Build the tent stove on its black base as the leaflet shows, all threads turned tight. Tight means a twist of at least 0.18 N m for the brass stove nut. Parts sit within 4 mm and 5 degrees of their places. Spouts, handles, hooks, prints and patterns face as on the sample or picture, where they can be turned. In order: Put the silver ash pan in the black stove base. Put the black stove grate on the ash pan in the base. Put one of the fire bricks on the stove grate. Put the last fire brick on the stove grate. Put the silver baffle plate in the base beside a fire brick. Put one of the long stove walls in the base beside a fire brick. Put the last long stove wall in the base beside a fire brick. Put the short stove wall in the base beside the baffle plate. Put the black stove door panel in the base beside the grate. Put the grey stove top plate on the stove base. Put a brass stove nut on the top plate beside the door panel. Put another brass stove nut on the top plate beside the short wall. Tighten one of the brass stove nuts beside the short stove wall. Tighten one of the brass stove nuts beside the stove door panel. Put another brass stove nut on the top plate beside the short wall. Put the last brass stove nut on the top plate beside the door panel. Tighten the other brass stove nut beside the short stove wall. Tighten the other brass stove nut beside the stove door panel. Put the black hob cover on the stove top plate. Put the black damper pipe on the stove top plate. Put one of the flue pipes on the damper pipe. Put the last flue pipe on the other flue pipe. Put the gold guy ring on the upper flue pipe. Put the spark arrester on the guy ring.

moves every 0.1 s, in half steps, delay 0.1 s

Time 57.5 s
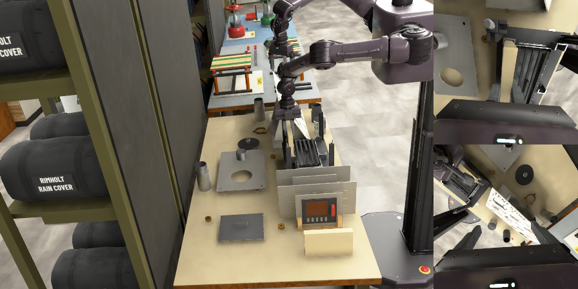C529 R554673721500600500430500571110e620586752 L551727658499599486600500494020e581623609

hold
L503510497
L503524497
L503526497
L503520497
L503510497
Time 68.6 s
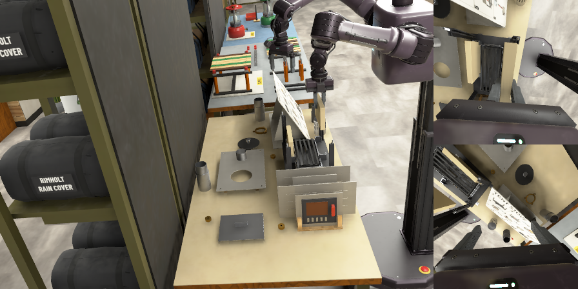C529 R555673721500600500430500571110e620586752 L585700656500600500600500495020e580596590

L500588496
L502560496499500502500
L503530497
hold
hold
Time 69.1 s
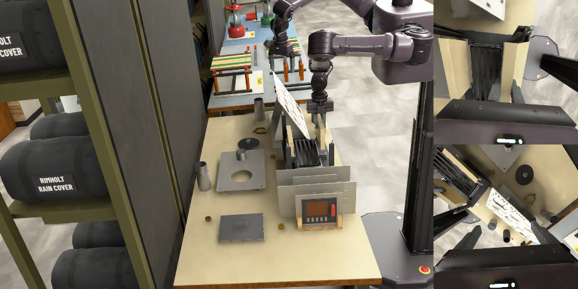C529 R554673721500600500430500571110e620586752 L585722656500600500600500494020e578611595

hold
hold
hold
L502496496
L502498495
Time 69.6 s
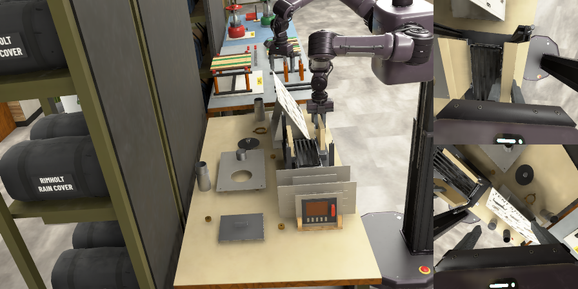C529 R554673721500600500430500571110e620586752 L585722656500600500600500494020e578611595

L502498495
hold
hold
L501502498
L501506498
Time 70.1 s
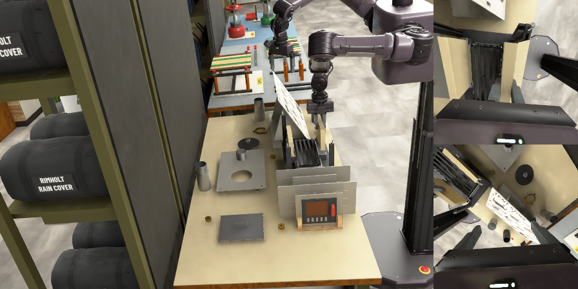C529 R554673721500600500430500571110e620586752 L585722655500600500600500494020e578611594

L503512497
L502516496
L501518498
L503518499
L503510499
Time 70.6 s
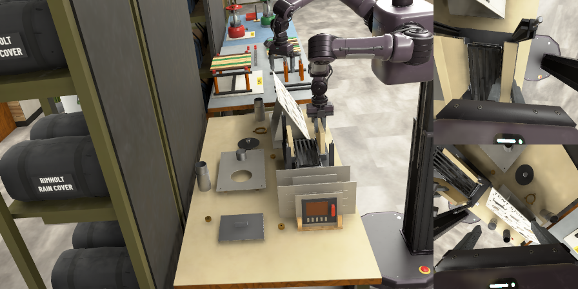C529 R554673721500600500430500571110e620586752 L585726655500600500600500494020e577613595

hold
hold
hold
L502510496
L502524496
L503528499e500516511
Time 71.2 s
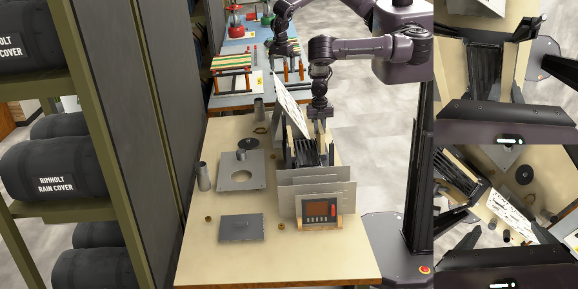C529 R554673721500600500430500571110e620586752 L585729655500600500600500494020e577615596

L503522499e501512512
L503512499
hold
hold
hold
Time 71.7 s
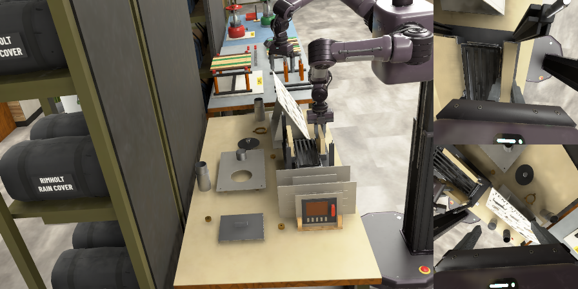C529 R554673721500600500430500571110e620586752 L585734655500600500600500494020e578618598

L502500496500500500520
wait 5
L503498499
hold
hold
hold
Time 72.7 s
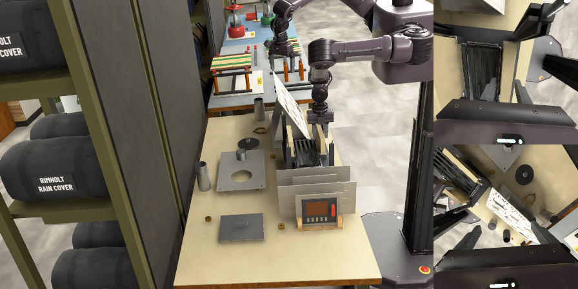C529 R554673721500600500430500571110e620586752 L585734655500600500600500494040e578618598

L501474498
L500448496500500500496
L497430488500496500500
L490424474500490500500e498450460
L470438439500484500500e499452432
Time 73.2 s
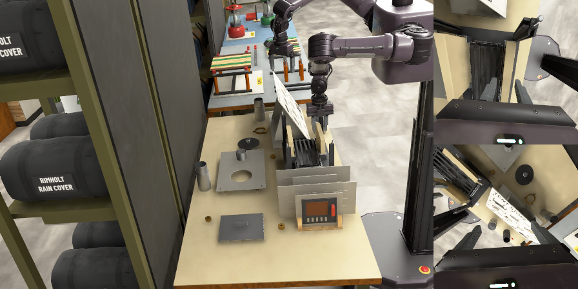C529 R554673721500600500430500571110e620586752 L584722654500600500600500496040e577612594

L454458407501480498500e503462405
L448468396501478498500
L449472399500478500500
L459478419500482500500
L473484442500488500500
